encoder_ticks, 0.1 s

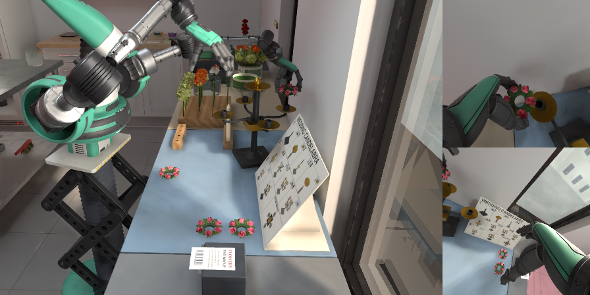R joints 126 28 -76 94 -93 102 -115, 452 -40 469, -1 0 -100, 100 0 -1, 96, tips 15 -12 123, 21 106 124, 4 106 125, -13 107 122, -28 104 102. L joints 118 45 -109 61 81 -69 45, 663 391 290, -1 -1 -100, -89 -46 2, 75, tips 15 -4 125, 24 -98 125, 6 -89 126, -10 -42 59, -21 -41 53. Torso joints 292. Base. Camera 718 -1024 743, -20 86 -46, 97 23 1
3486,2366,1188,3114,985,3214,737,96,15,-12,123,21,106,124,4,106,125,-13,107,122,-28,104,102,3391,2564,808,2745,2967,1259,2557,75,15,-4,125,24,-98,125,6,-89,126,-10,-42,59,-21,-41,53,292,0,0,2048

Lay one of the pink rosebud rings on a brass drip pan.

3486,2368,1188,3115,986,3214,737,96,15,-12,123,21,106,124,4,106,125,-13,107,122,-28,104,102,3381,2581,804,2764,2951,1273,2573,60,15,-11,125,23,-93,126,6,-90,125,-11,-42,59,-21,-41,53,292,0,0,2048
